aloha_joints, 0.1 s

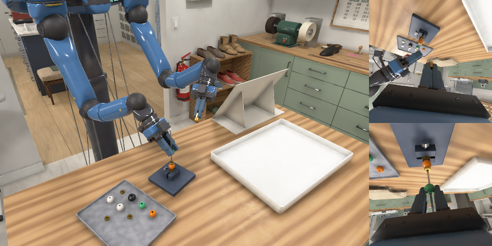R joints -8 16 103 3 -76 -4, 655 -126 152, 66 14 -73, -21 98 0, 23. L joints -4 33 90 43 -96 -50, 653 26 242, 27 -69 -67, 93 36 0, 5. Torso joints 733. Base. Camera 1186 -654 730, -57 64 -52, 75 66 0
[-0.068, 0.571, 1.571, 0.742, -1.669, -0.874, 0.05, -0.134, 0.273, 1.795, 0.055, -1.324, -0.076, 0.25, 0.733, 0.000, 0.000, 0.000]

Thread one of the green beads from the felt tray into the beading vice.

[-0.068, 0.570, 1.571, 0.743, -1.669, -0.874, 0.00, -0.134, 0.243, 1.735, 0.057, -1.232, -0.081, 0.18, 0.733, 0.000, 0.000, 0.000]
